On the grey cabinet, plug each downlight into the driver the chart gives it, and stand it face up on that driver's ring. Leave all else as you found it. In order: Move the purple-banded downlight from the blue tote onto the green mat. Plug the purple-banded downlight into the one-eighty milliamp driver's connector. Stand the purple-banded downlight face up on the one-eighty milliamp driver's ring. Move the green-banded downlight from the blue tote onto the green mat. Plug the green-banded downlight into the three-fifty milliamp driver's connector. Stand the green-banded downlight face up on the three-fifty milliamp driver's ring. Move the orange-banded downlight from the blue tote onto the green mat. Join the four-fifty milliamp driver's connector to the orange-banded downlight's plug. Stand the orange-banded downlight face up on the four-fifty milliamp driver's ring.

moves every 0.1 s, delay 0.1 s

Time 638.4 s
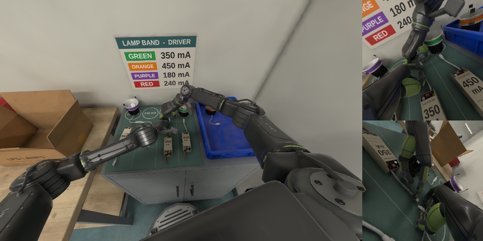C548 R479641375490599511405494469011t517528606i518565607m506543575r490540566l479539560e559585331 L478639349522596516512514402000t533422595i530387620m505460564r490462559l478463554e405595275 E480548

Li497507503
hold
hold
Rt500505500i500496500 L500511499
R500501500 L500513499i496508503
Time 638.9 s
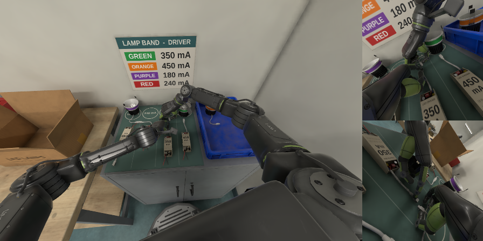C548 R479641375490599511405494469011t518528606i518565607m506543575r490540566l479539560e559585331 L478639350522596517511515402000t533422595i530387620m505460564r490462559l478463554e405595275 E480548

Ri500496500
Ri501495500 L499513499i496509503
L499514499i496510503
Rt500498500i500495500 Li496511503
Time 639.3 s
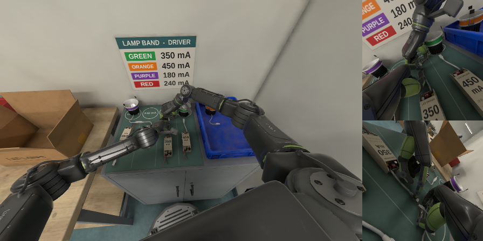C548 R479641376490599511405494469004t518533606i518560608m506543574r490540566l479539560e559585331 L478639350523596518511516402000t533422595i529387620m505460564r490462559l478463554e405596275 E480548

Rt500497500i500495500 Li496512504
Ri500495500 Li496511504
Ri500495500 L499514498
Ri500500501 L499515498
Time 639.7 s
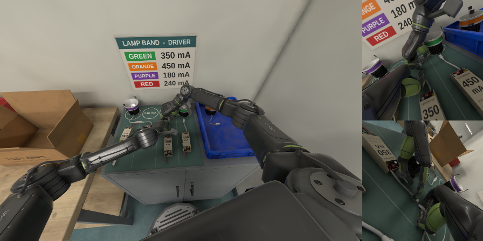C548 R478641375490599511405494469003t517531606i519554608m506543574r490540566l479539560e559585331 L478640350523596519511517402000t533422595i529387620m505460564r490462559l478463554e405596275 E480548

Rt501507498i501495497m500500498r500500498l500500498
Rt501515494i502489493m500500497r500500497l500500497 Li496512505
Rt502519491i503485489m500500497
Ri503485489m500500497r500500497l501500497 Li496513505
